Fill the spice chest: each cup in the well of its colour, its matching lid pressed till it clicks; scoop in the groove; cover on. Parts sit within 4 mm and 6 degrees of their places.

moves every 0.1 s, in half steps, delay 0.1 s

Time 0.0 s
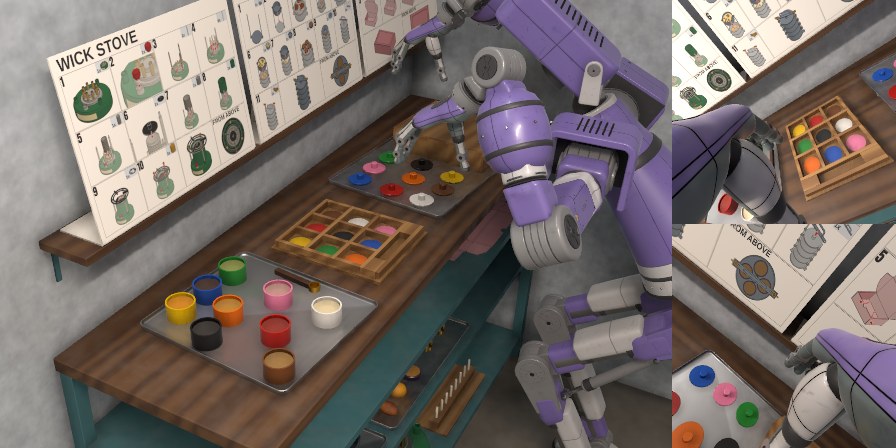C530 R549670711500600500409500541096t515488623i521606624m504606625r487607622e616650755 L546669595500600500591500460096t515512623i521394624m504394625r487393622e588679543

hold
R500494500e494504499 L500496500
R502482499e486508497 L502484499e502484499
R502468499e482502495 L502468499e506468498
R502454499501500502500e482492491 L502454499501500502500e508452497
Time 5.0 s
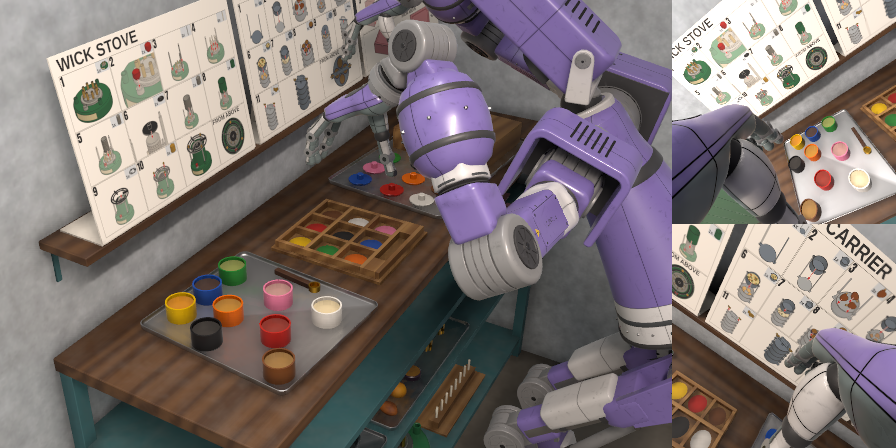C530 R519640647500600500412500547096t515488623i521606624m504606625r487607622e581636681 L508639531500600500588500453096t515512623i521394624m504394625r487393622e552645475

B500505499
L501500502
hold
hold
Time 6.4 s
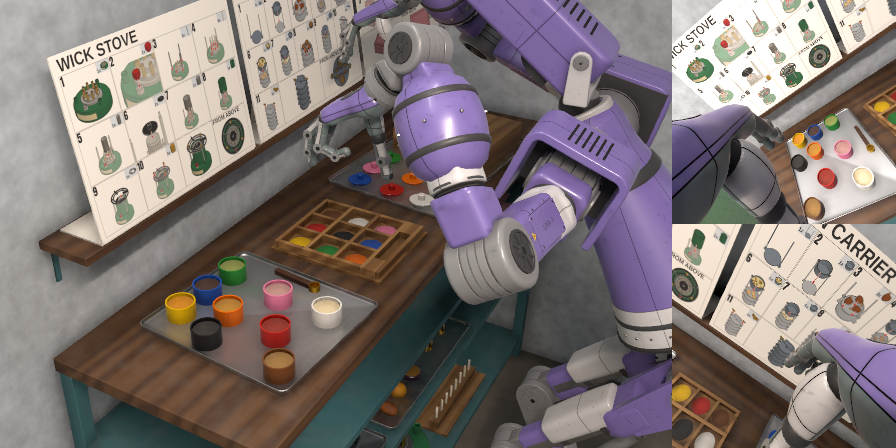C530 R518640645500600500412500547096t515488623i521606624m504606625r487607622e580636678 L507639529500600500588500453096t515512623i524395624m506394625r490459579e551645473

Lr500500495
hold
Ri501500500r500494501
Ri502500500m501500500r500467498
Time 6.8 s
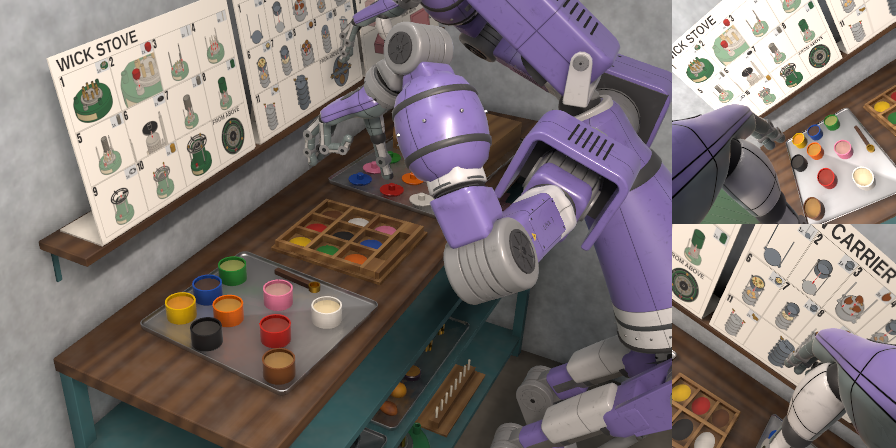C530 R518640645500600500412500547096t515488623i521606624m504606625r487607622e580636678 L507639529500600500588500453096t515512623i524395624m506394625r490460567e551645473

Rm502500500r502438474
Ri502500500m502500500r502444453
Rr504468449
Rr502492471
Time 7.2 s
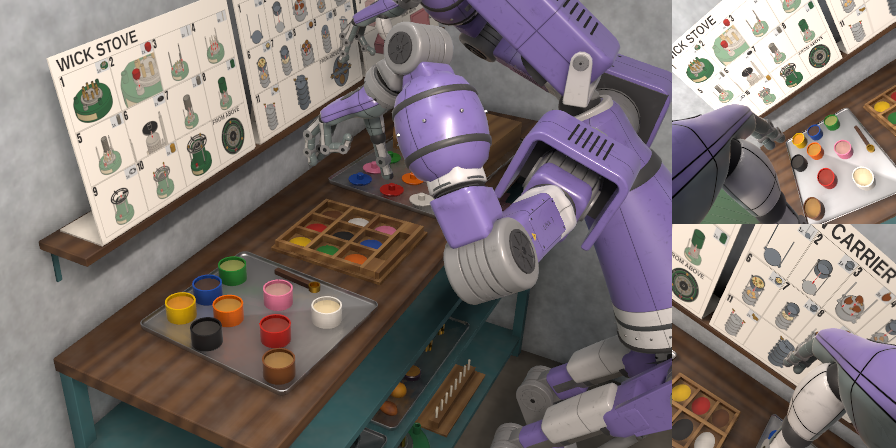C530 R518640645500600500412500547096t515488623i523605624m506606625r488547599e580636678 L507639529500600500588500453096t515512623i524395624m506394625r490460566e551645473

hold
Rr500500495
R504504502500498500500t500505501i500492501m500495500 L497506499500502500500t500495501i500508501m500505500
R510514508500494500500t500510501i500486501m500489500e521500520 L493520497500508500500t500490501i500514501m500511500
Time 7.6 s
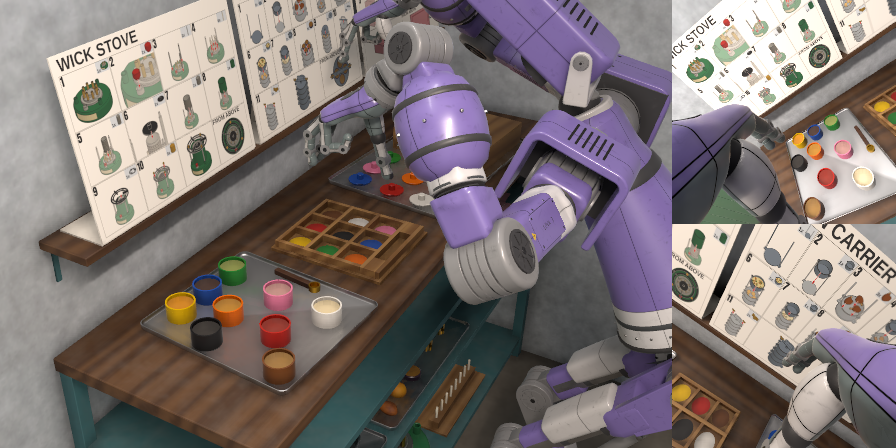C530 R518640645500600500412500547096t515488623i524605624m506606625r490540569e580636678 L507639529500600500588500453096t515512623i524395624m506394625r490460566e551645473

R517530515500488500500t500511501i500486501m500488500e540504538 L485540496500516500500t500489501i500514501m500512500
R529548521500482500500t500513500i500489500m500488500e555510549 L476562492500522500500t500487500i500511500m500512500
R539564529500478500500t500512500i500489500m500488500e575518560 L469582490500526500500t500489500i500504500m500511500
R546574536499476498500t500513500i500489500m500488500e582536560 L462594487500526500500t500494500i500504500m500505500e494600516
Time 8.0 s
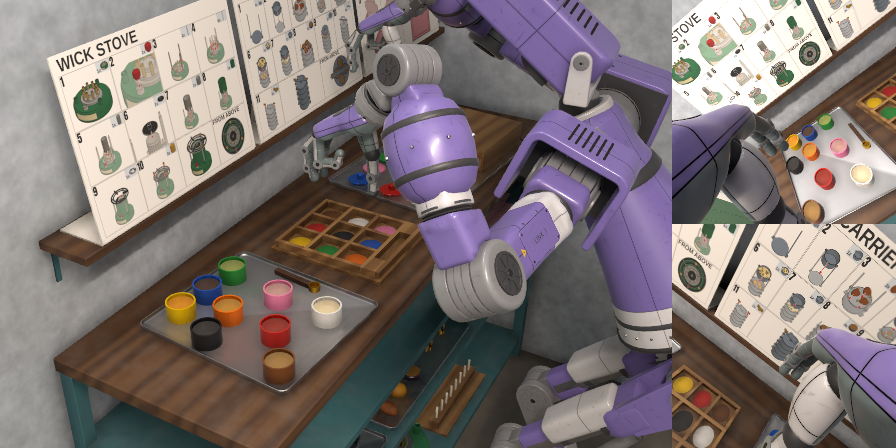C530 R522646648500600500408500539077t515500624i524590626m506594625r490540566e588637685 L504647528500600500583500444077t515500624i524410626m506406625r490460566e547656474

R551580540499476498500t500514500i500489500m500488500e582554556 L459600487500526500500t500496500m500504500e516584506
R553584542497478499500i500495500m500490500 L460606484498528501500t500493500i500503500e527570501
R553584542498478501500t500503500i500496500m500495500 L461604485498528501500t500498500i500501500e523566506
R553586542500476500500t500502500m500496500e593564533 L460606484500528500500t500494500i500503500m500503500e520560511
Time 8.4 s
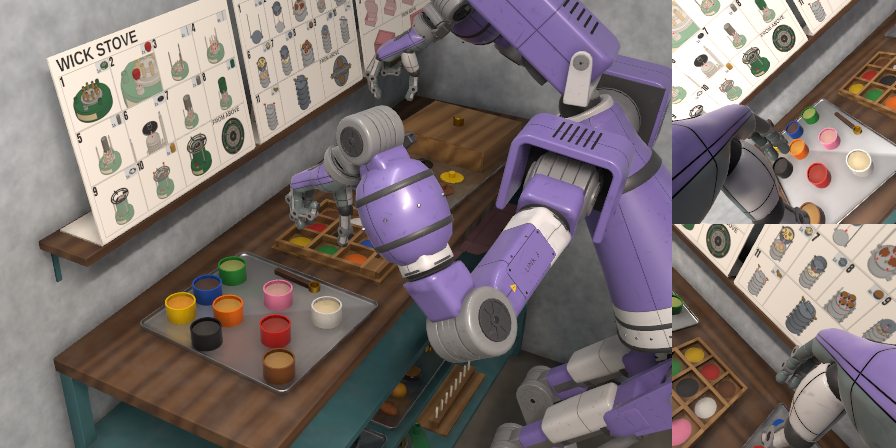C530 R532662656500600500403500523048t515516624i524577626m506579625r490540566e605647697 L496668525500600500570500429063t515492624i524414626m506413625r490460566e548675477

R551582540500478500500t500504499i500495499m500497499 L459602487500526500500t500502500i500500499m500501500
R551582540499478498500t499500500i500499500m500499500 L459604487498526501500i500499500
R553584542499478498500t500504500i500498500m500498500 L461604485498526501500i500499500
R551584540500478500500t500499500i500502500m500501500 L464598486499528503500
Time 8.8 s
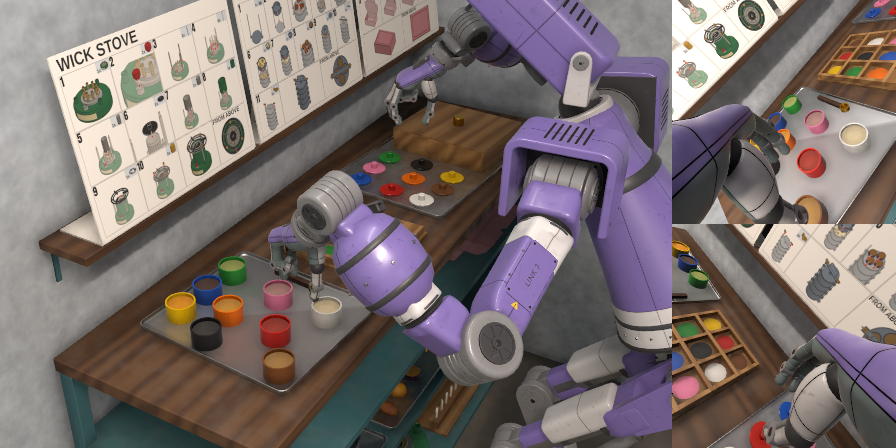C530 R543680665500600500400500507041t515519624i524574625m506575625r490540566e626659703 L487690522501600500555500416060t515490624i524415625m506415625r490460566e552686479

R553584542500478500500 L465590488501526502500
R554584541500476500500t500499500 L472576490500524500500
R550580538500478500500 L484554494498518501500
R548576538500478500500 L491536497499510503500
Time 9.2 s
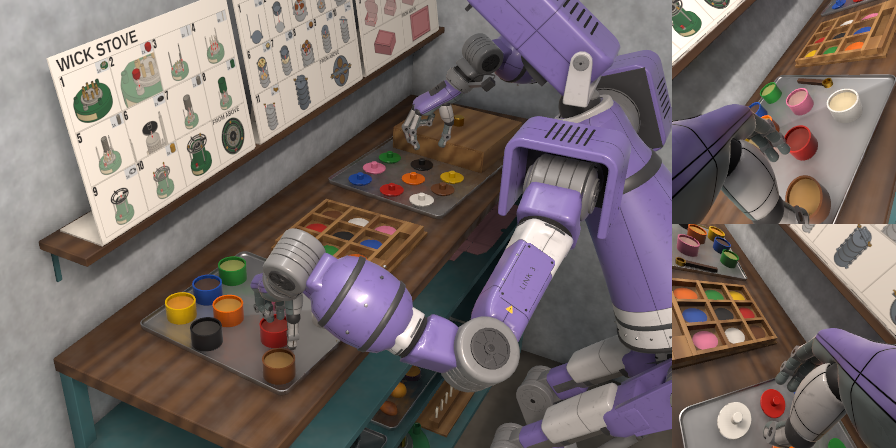C530 R554698673500600500401500490042t515518624i524575625m506576625r490540566e647662702 L480709519501600501538500407062t515491624i524415625m506415625r490460566e551690481

R541568532499478498500 L496522498
R532560526500480500500 L499510498500502500500
R521548517500486500500
R511532509500492500500 L498500501
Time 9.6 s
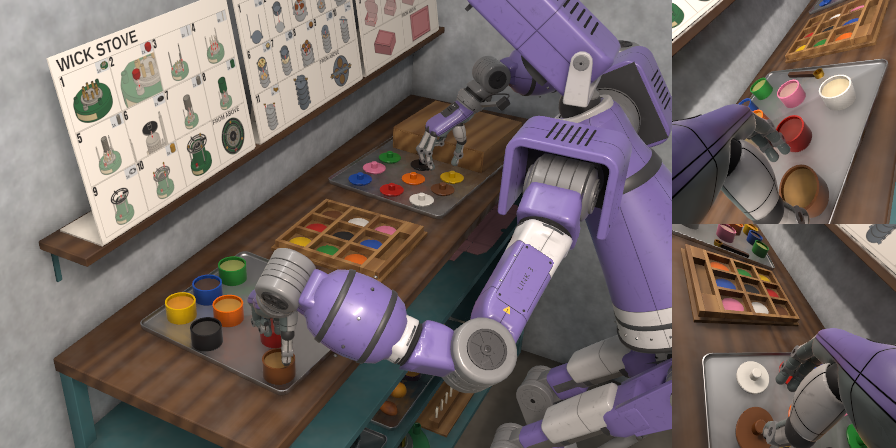C530 R563713680500600500403500474042t515518624i524576625m506576625r490540566e659660699 L479715519500600501533501406062t515491624i524415625m506415625r490460566e551691482

R505520504
L500500500
hold
hold
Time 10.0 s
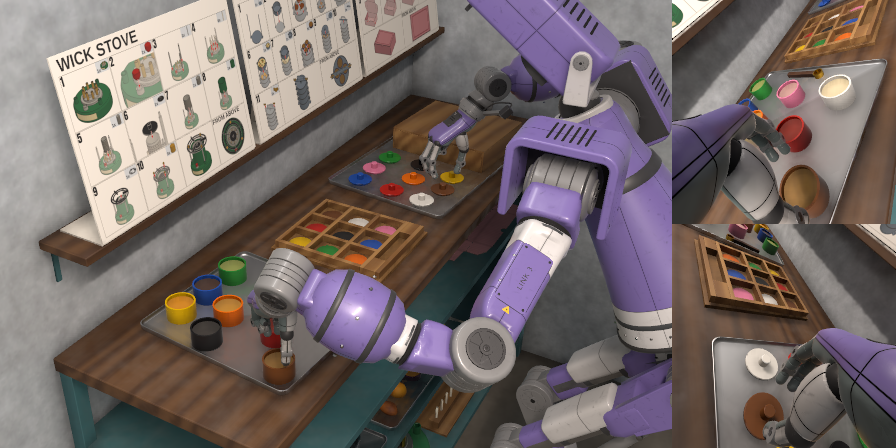C530 R564718681500600500404500471042t515518624i524576625m506576625r490540566e660660699 L479715519500600501533501406062t515491624i524415625m506415625r490460566e551691482

R500500500
R500504500t500505500i500496500m500496500 L500506500
R498512501t500510500i500490500m500490500 L498516501
R499516503t500510500i500489500m500489500 L498526501
R498516504t500503500i500499500m500499500 L498528501
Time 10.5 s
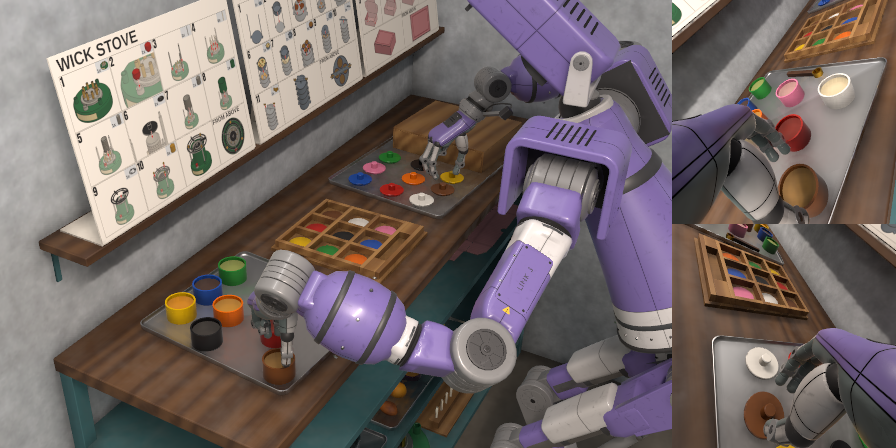C530 R564719682500600500404500471035t515522624i524572625m506572625r490540566e659660699 L479716519500600501533500406062t515491624i524415625m506415625r490460566e551692482

R498510501i500499500m500499500 L500526500
Rt500499500 L500524500
R500500500t501506499i499495499m500495499r500500499 L500518500t500495500i500505500m501505500
Rt500501500i500499500m500499500r499500500 L500510500
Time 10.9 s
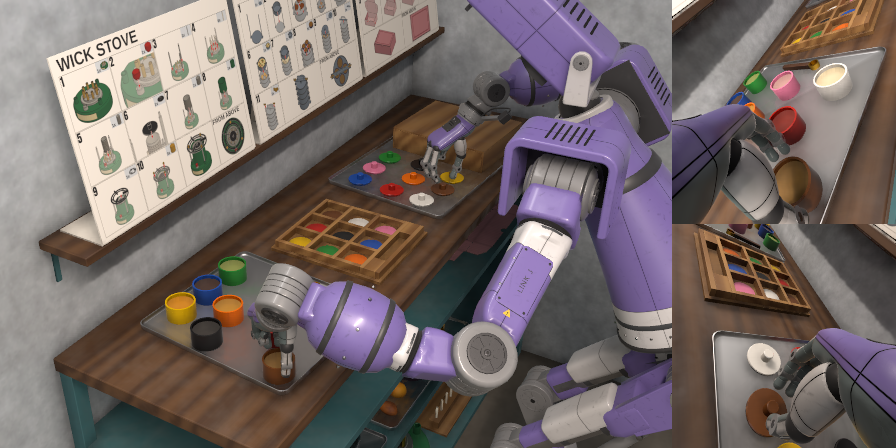C530 R564721682500600500404500471027t515526624i524567625m506568625r490540566e659661699 L479722519500600501533501406062t515491624i524415625m506415625r490460566e552694483

Rt500501500i500499500r499500500 L500504500t500495500i500505500m500505500
Rt500506499i500497500m500497500r500500499 Lt500495500i500505500m500505500
Rt500499500i500501500m500501500r501500500 Li500505500m500505500
Rt500506499i500497499m500497499r501500499 Lt500499500i500501500m500501500
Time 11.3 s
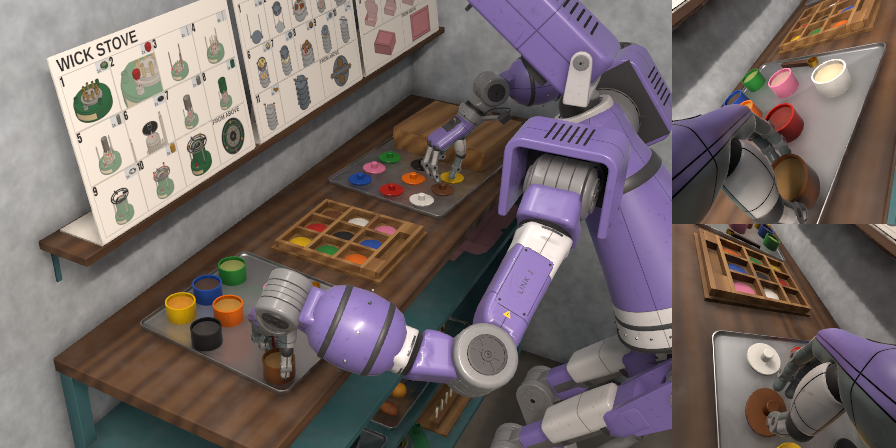C530 R564721682500600500404500471021t515529624i524565625m506566625r489540566e659661699 L479723519500600501533501406052t515487624i524420625m506420625r490460566e553694483

Rt500498501i500500501m500500501r500500501 L500494500t500491499i500503499m500503499r500500499
Rt500503500i500498500m500498500 L500480500t501484498i499506499m500506498r500500497
Rt501508498i499496499m500496499r500501498 L501462512t501482497i499508499m500508498
Rt500498500i500501500m501500500r500500501 L505450533t501482497i499509499m500509498r500500497
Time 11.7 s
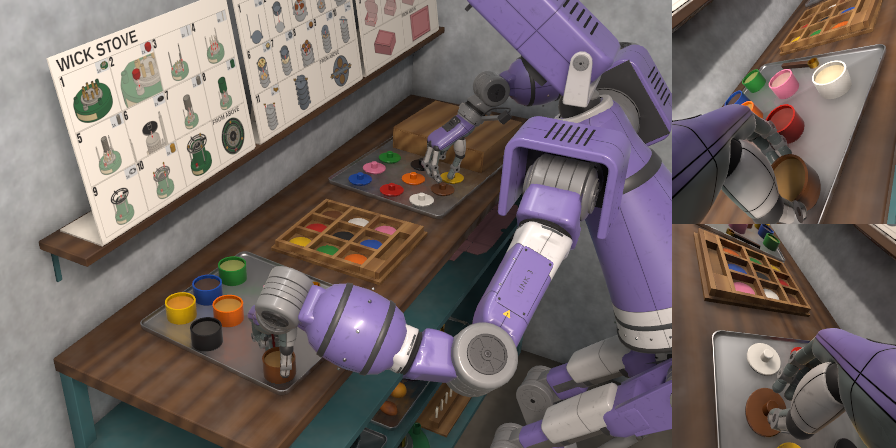C530 R564721682500600500404500471017t515531624i524563625m506564625r490540566e659661699 L479722519500600500533500406049t515485624i524422625m506421625r490460565e552694483

Rm500501501r500500501 L510454561i499510499m500510498r500500497
L515472589500502500500
L517488607r500500497
L520496615
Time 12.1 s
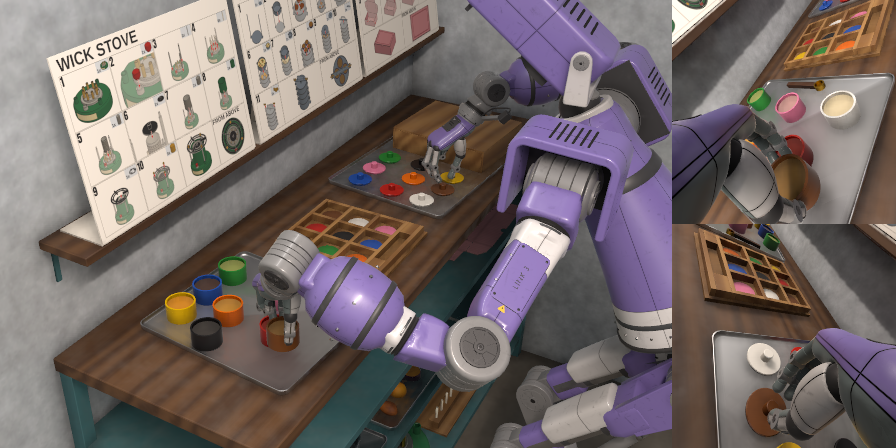C530 R564721682500600500404500471018t515530624i524564625m506564625r490540566e659661699 L480713531500600500532500405048t515485624i524422625m507422625r490460561e549692484

L519496613t501482497r500499497e469518540
L518496616502502499500e465522548
L518496616e462520555
L519496613501502502500r500499498e464522561
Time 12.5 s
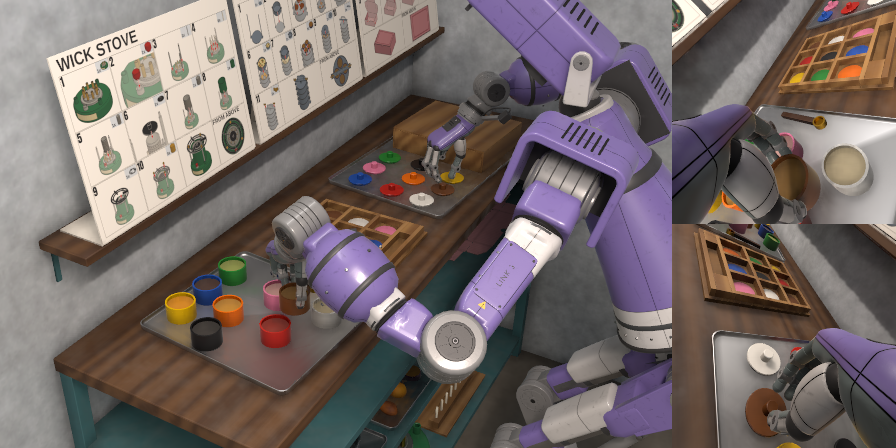C530 R564721682500600500404500471020t515530624i524564625m506564626r490540566e659661699 L484712555500600500532500405048t515485624i524422625m507422625r490459558e542695492

L518494611501502502500
L519496613
L520496615503502501500r499499499
L519496613
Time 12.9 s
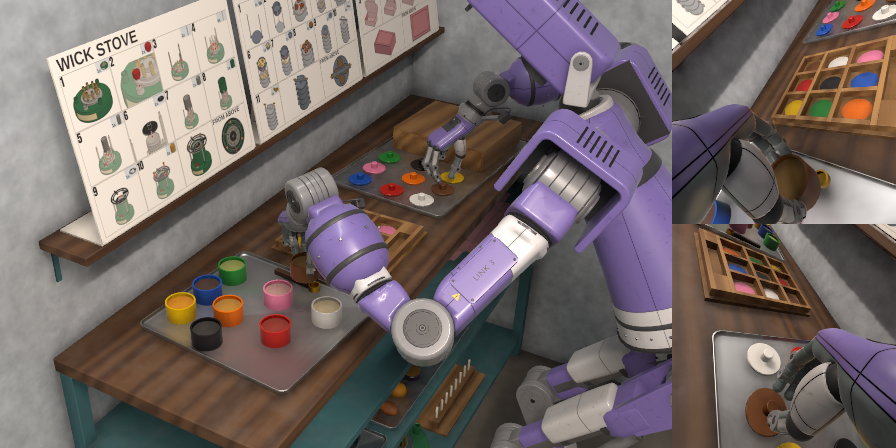C530 R564721682500600500404500471020t515530624i524564625m506564626r490540566e659661699 L488712579500600500530499405048t515485624i524422625m507422625r490458556e534698506

L519494613501502502500
L519494613500502500500
L519496610
L519496613
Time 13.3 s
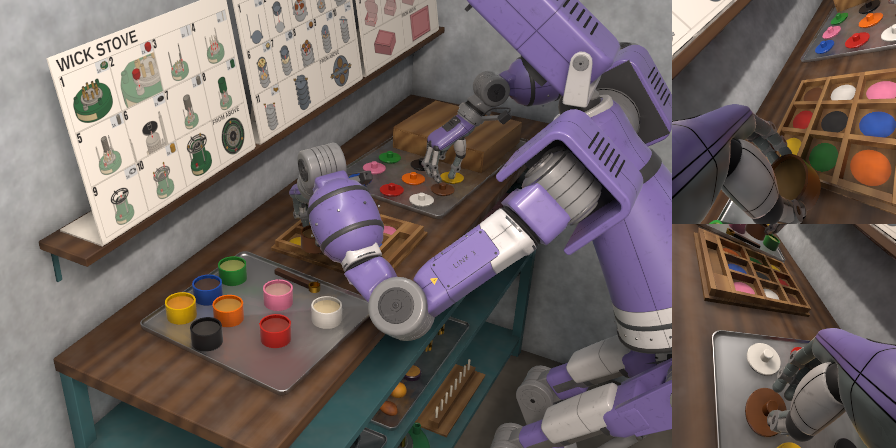C530 R564721682500600500404500471020t515530624i524564625m506564626r490540566e659661699 L492711603500600500529500404048t515485624i524422625m507422625r489457555e528700524

L519496610501502502500
L519496610
L519496610503502501500
L518496604
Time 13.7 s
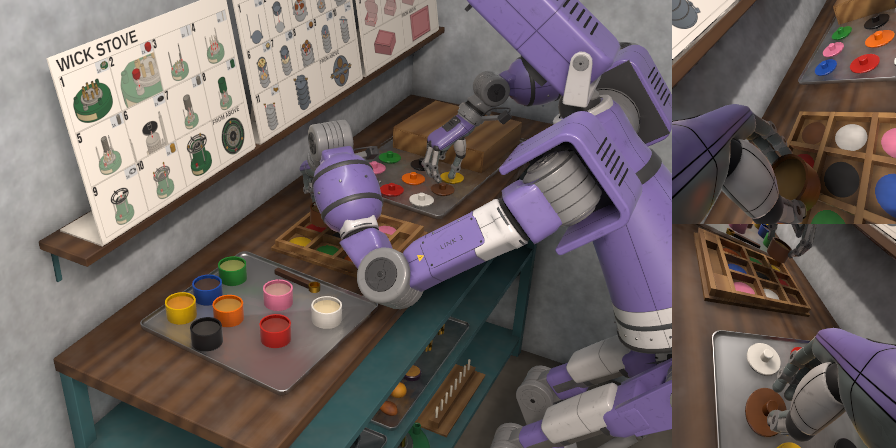C530 R564721682500600500404500471020t515530624i524564625m506564626r490540566e659661699 L496710627500600500528499404048t515485624i524422625m507422625r489457555e525699545

L516502595501502502500
L511514577e504482555
L507522553e499486527
L504524527
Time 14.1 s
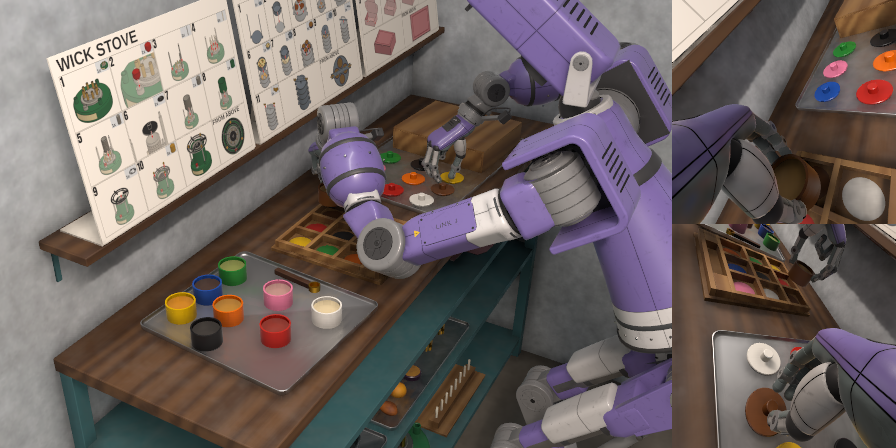C530 R564721682500600500404500471020t515530624i524564625m506564626r490540566e659661699 L499711647500600499527500404048t515485624i524422625m507422625r489457555e526695561

L500520507502500499500
L500512500
hold
hold
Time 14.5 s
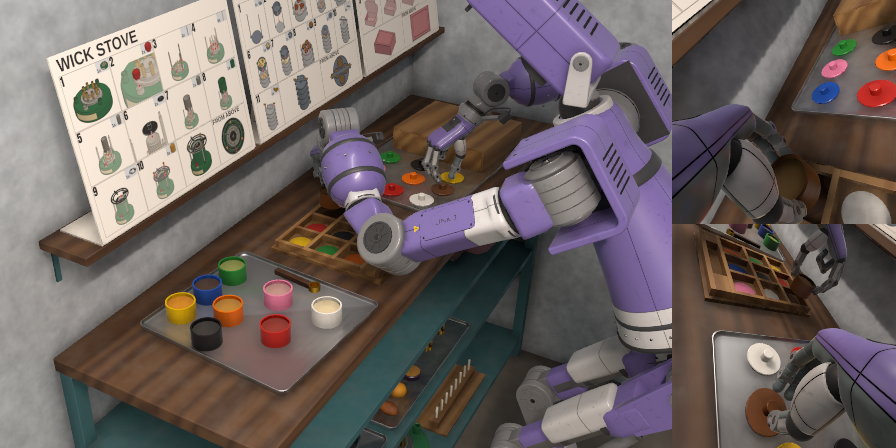C530 R564721682500600500404500471020t515530624i524564625m506564626r490540566e659661699 L499715650500600500527500404048t515485624i524422625m507422625r489457555e526695562

hold
R500510500 L499510498
R500520500 L499522498
R500522500 L499528498
R500518500 L498524501
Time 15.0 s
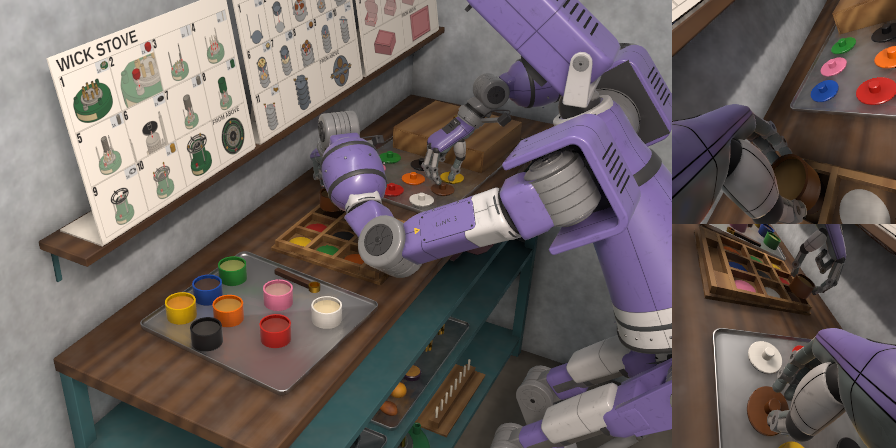C530 R564723682500600500404500471020t515530624i524564625m506564626r490540566e659662699 L499717650500600500527500404048t515485624i524422625m507422625r489457555e526696562

R502512499 L500522500
R502506499 L500522500
R500502500 L500514500
L500504500
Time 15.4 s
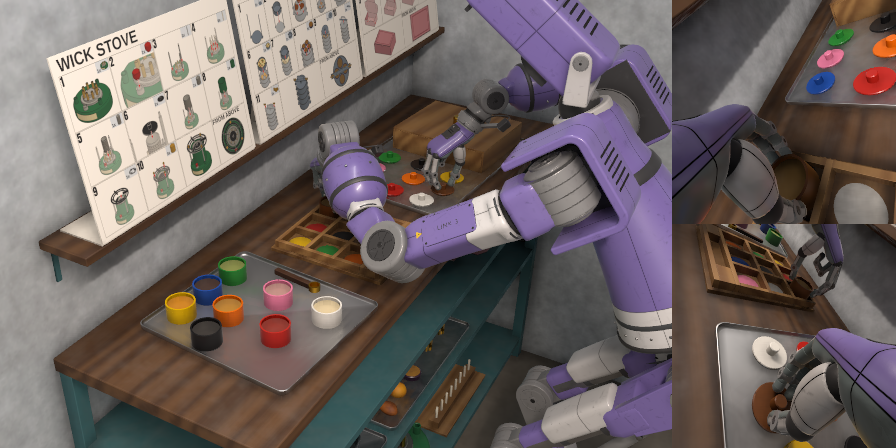C530 R564726682500600500404500471020t515530624i524564625m506564626r490540566e659662699 L499722650500600500527500404048t515485624i524422625m507422625r489457555e528698561

hold
hold
Rt500504501i500495500m500494500 Lt501491499i499505499m500504499
L500500500500502500500t501500500i500501500m500501500
Rt500504500i500495500m500494500 Lt500501500i500499500m500499500
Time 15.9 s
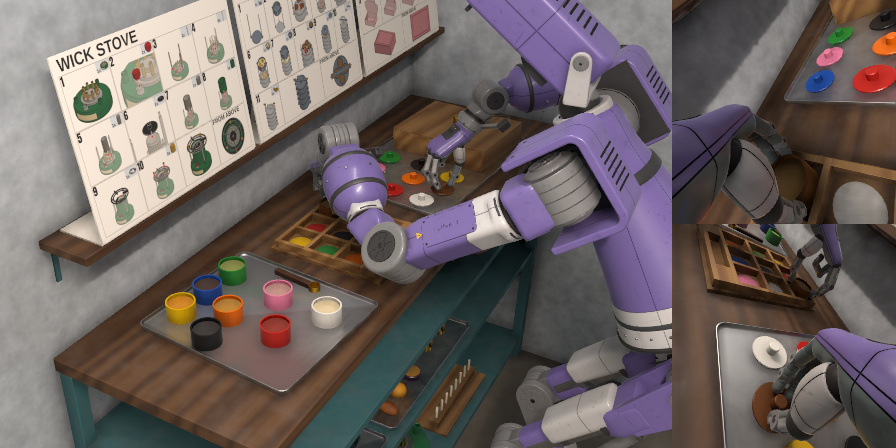C530 R564726682500600500404500471016t515531624i524562626m506561626r490540566e658662699 L499722650500600500526500404048t515485624i524422625m507422625r489457555e528698561

Rt500506500i500495500m500494500 L500496500500500500500t500501500i500498500m500498500
Rt500501500i500495500m500494500 L500484500t500501500i500498500m500498500
R500498500i500498500m500498499 L499470496t500502500i500497500m500497500
R500486500t500508497i499497498m500496497r500500499 L494460473t500505500i500495500m500495500r500501504
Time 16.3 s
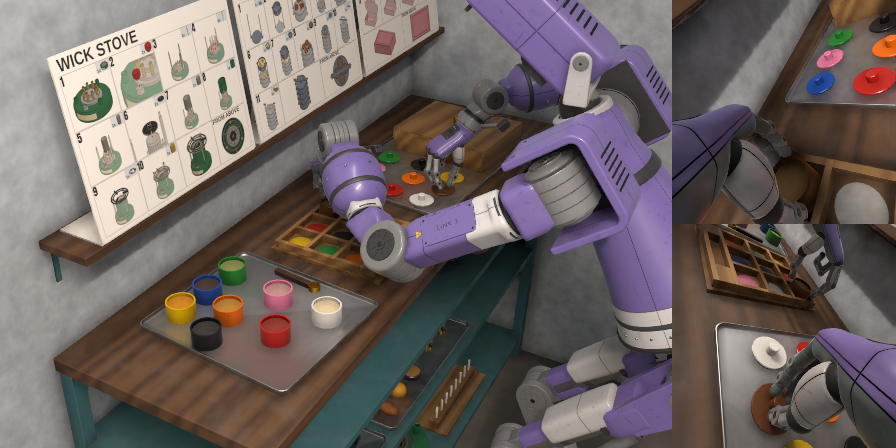C530 R564726682500600500404500471010t515532625i524558626m506556627r490540566e658662699 L499720650500600500526500403052t515487624i524420625m507419625r489457555e527698561

R496472498t501517494i499495497m500495496r500500497 L486460444i500495500r501501505
R474462486t502520493i498493497m500492496 L480474417r501501505
R449462474r500500497e450516512 L477494399r500501506
R422468464t501517494i498492497m499491496r500500497 L475502389r500501505
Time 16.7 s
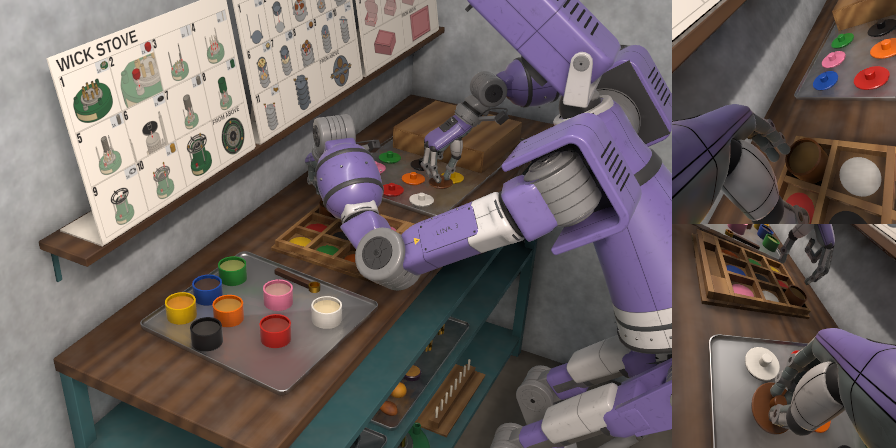C530 R560720680500600500404500471007t516535624i524558625m507557625r490540564e657662700 L496713637500600500526500403062t515492624i524415625m507415625r490458560e525697553

R409480455 L473502390r500501505
R401486451r500500497 L474502387
R400486452 L475502389
R401486451r500501497 L473502390
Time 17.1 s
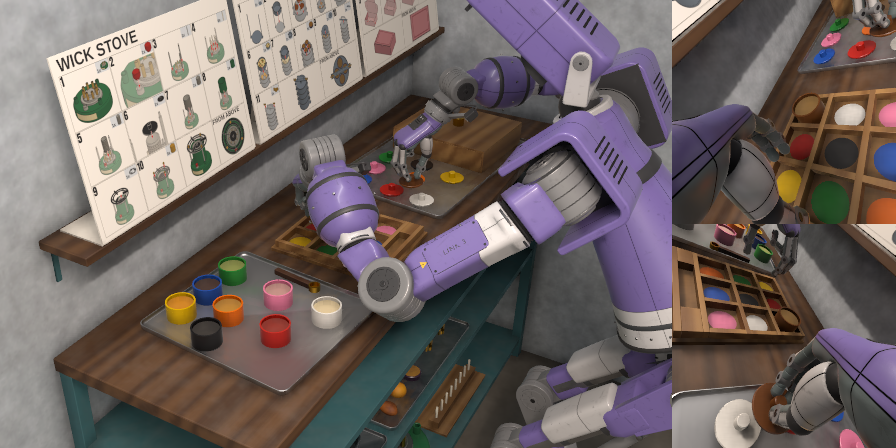C530 R542716671500600499404500471007t515535624i523558625m506557625r490540560e638670702 L491714613500600500526501403062t515492624i524415625m507415625r490460566e525699533

R401488451e389516483 L473502390
R402488453e392508477 L475502389
R404486454r500501498e397504469 L475502389
R406488455 L475502392
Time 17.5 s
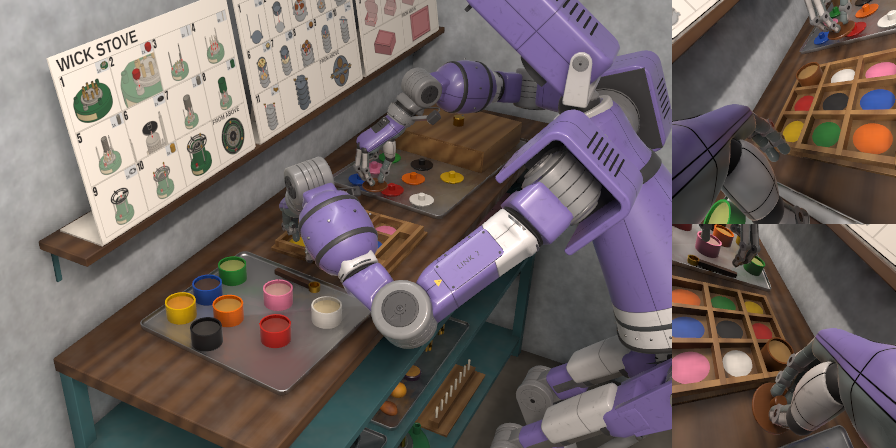C530 R521713661500600500404500471007t515535624i523558625m506557625r490541558e614674698 L486714590500600500526500403062t515492624i524415625m507415625r490460566e529697514

R413488458 L475504392
R428496465 L475504392
R443500473 L475502392
R464510483 L477500395
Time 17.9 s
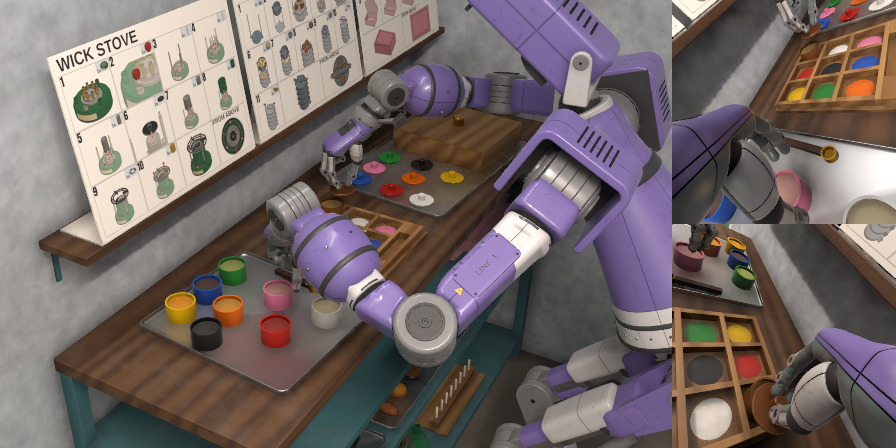C530 R503711652501600500404500471007t515535624i523558625m506557625r490542556e595674690 L481715566500600501526501403062t515492624i524415625m507415625r490460566e535692498

R482512491 L478502404
R493510497 L481506419
L484510434
L490514456
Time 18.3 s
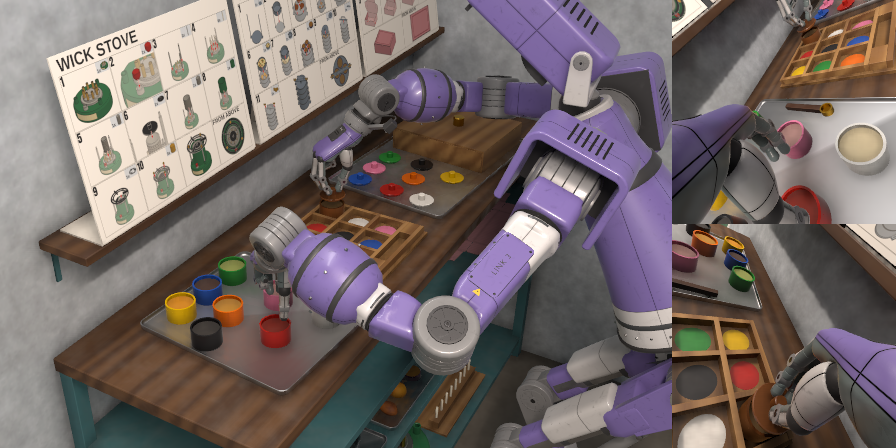C530 R500713650500600500404500471007t515535624i523558625m506557625r490542556e590675686 L476715547500600501526501403062t515492624i524415625m507415625r490460566e540687488

L496516476
L499512491
hold
hold
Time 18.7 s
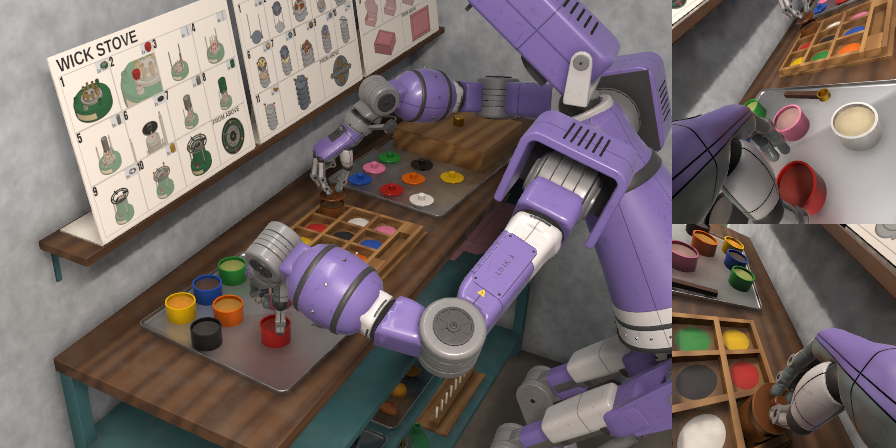C530 R500713650500600500404500471007t515535624i523558625m506557625r490542556e591675686 L475718542500600500526500403062t515492624i524415625m507415625r490460566e542686486

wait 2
R498512501 L501512502
R497524502 L499522503
R497528499 L498526501
R500524500 L500522500
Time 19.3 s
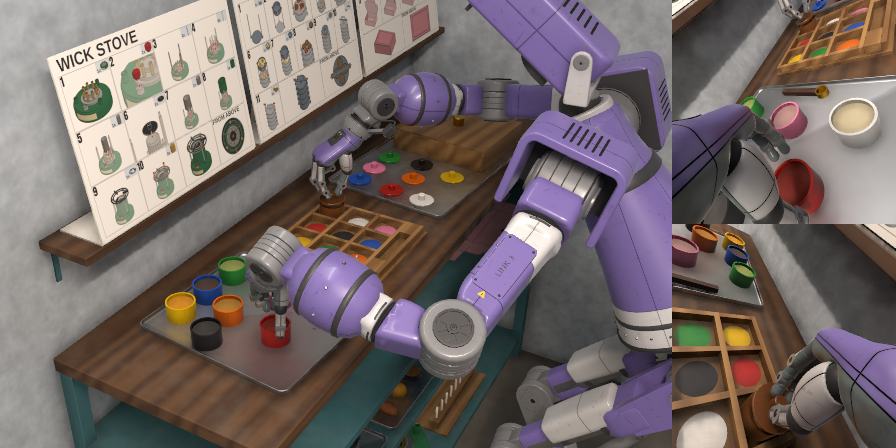C530 R499717651500600500404500471007t515535624i523558625m506557625r490542556e591676686 L475721543500600500526500403062t515492624i524415625m507415625r490460566e542687487

R500528500 L502514499
R501536502 L500506500
R501538502
L497504502
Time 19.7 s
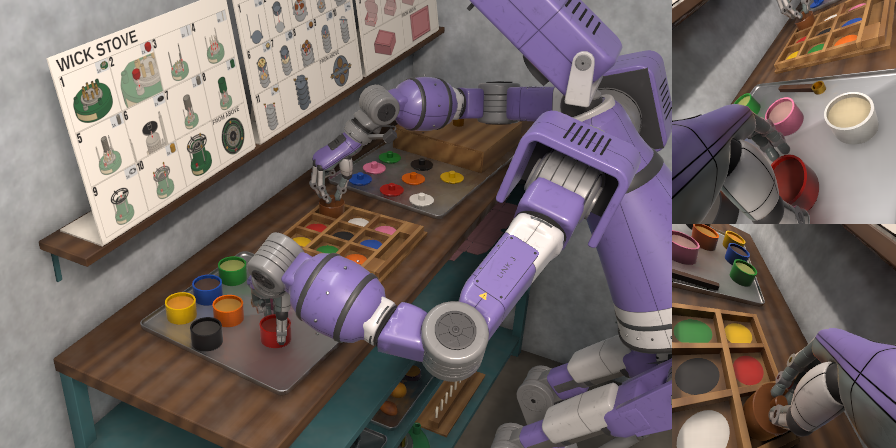C530 R499718650498600500404498471007t515534624i523557625m506556625r490542556e591678686 L476723543500600500526500403062t515492624i524415625m507415625r490460566e543689487

hold
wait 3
L494502502
L492502503
hold
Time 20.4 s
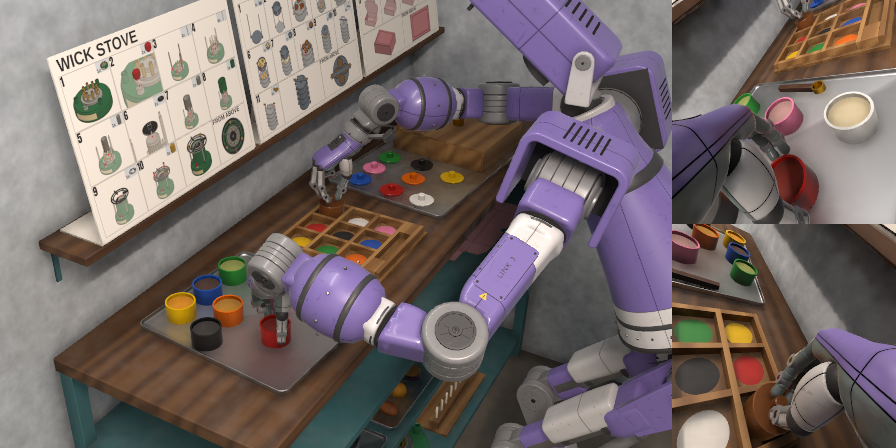C530 R499718650499600500404499471007t515534624i523557625m506556625r490542556e591678686 L476723543500600500526500403062t515492624i524415625m507415625r490460566e543689487

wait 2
Rt501509497i499496499m500496498 Lt500494500i500505500m500505500
R501530502t501500500i500499500m500499500
R501516502t500499500i500501500m500501500 Li500505500m500505500
R501498502t500498500i500502500m500502500e501490504 Lt500496500i500505500m500505500
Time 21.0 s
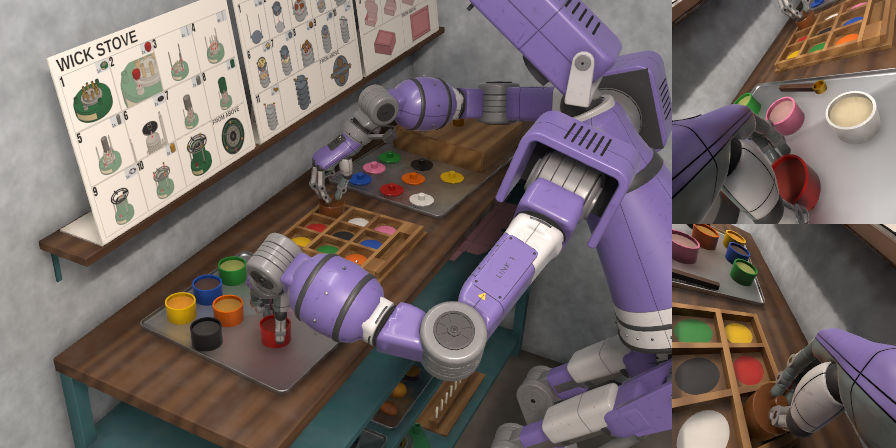C530 R499718650499600500404499471008t515534624i523557625m506556625r490542556e591678686 L475723543500600500526500403055t515488624i524418625m507418625r490460566e543689487

R501482502t500497500i500503500m500503500 Lt500496500i500505500m500505500
R505470504t500497500i500503500m500503500 L500498500t500497500i500501500m500501500
R520464515t500497500i500503500m500503500 L500486500t500490499i499503500m500503499r500500498
R540468533t500499500i500503500m500505500r500499504 L501470504t501483498i499506499m500506498r500500497
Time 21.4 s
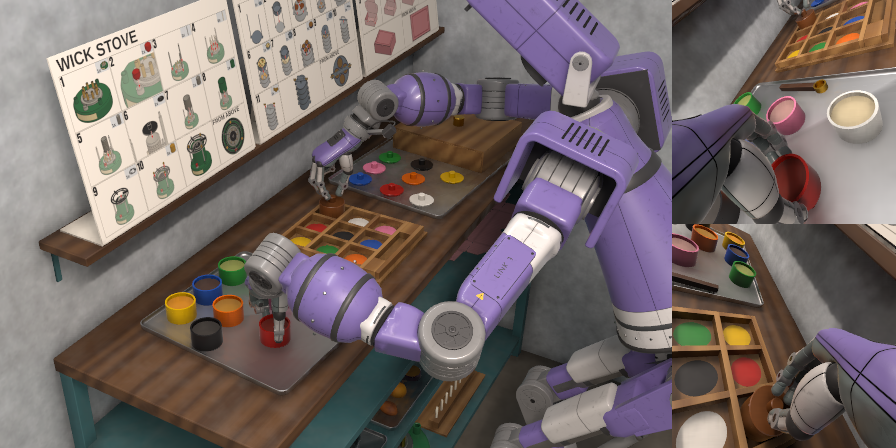C530 R499715651500600500404500471014t515531624i523560625m506559625r490542556e591676687 L475724543500600500526500403050t515487624i524422625m507422626r490460566e543689487

R562488555r500499505 L503454522t501483497i499508499m500507498
R577510566i500502500r500499505 L509448545t501482497i499510499m500510498r500500497
R581522569t500500501r500499506 L515462575r500500497
R582522570e590498533 L517482600
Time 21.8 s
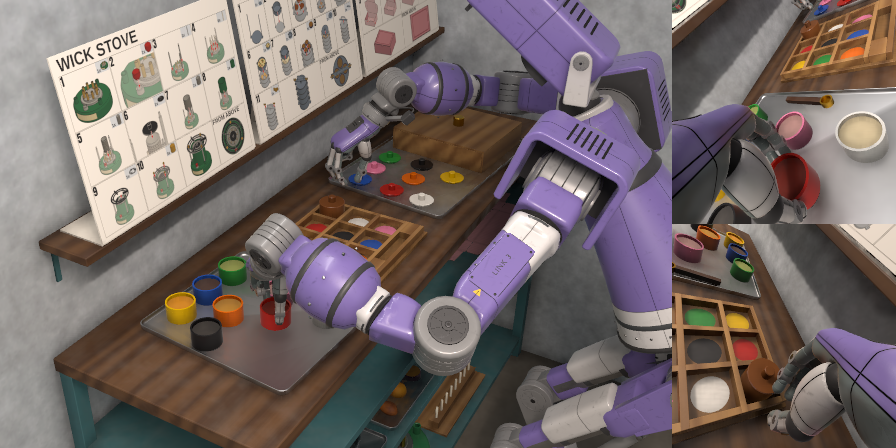C530 R511712661499600500404499471019t515530624i523563625m506564625r490541561e603675694 L476715548500600500526500403048t515485624i524421625m507421625r490460563e540687488

R577522566e587488528 L519494610r500500497
R570522564 L519494613
R558522550r500500501 L521494612
R546522539 L521494612r500499497
